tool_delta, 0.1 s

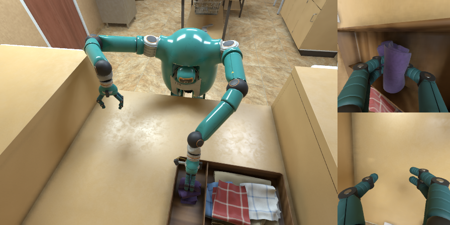R -343 693 639, -12 99 -7, 98 13 13, 69, tips 0 -44 146, 12 43 147, -12 42 147. L 55 842 256, -12 82 -56, 18 57 80, 15, tips 0 16 145, 12 -16 146, -12 -16 146. Base. Camera 878, -4 77 64, 100 5 0

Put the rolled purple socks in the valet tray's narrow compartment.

R500500500500500500501t500500500i500500500m500500500 L500499501496500500486t500498499i500501500m500500499 B500500500
